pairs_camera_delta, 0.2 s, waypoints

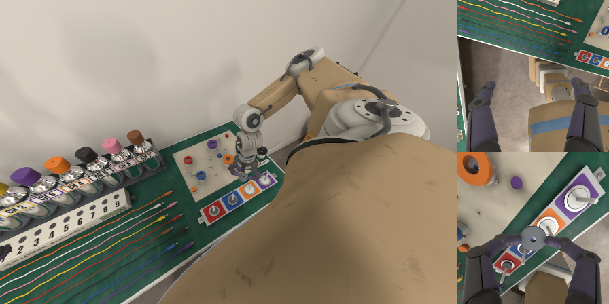R 65 110 662, 0 63 78, 95 25 -20, 35, tips 0 -26 131, 0 26 130. L -330 165 145, 0 63 77, 65 -59 48, 126, tips 0 75 146, 0 -74 147. Base. Head -49 51. Camera 665, 0 -63 -77

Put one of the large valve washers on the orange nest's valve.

R: position x=+27 y=+18 z=-10 rotation rx=-0.2 ry=+0.2 rz=-0.2 grip=-15 thumb thumb_x=+0 thumb_y=+5 thumb_z=-3 index index_x=+0 index_y=-9 index_z=-2 | L: position x=+0 y=+0 z=+0 rotation rx=+0.1 ry=+0.0 rz=+0.0 | base forward=+0 left=+0 turn_left=+0.0 | head pan=+0.1 tilt=+0.0
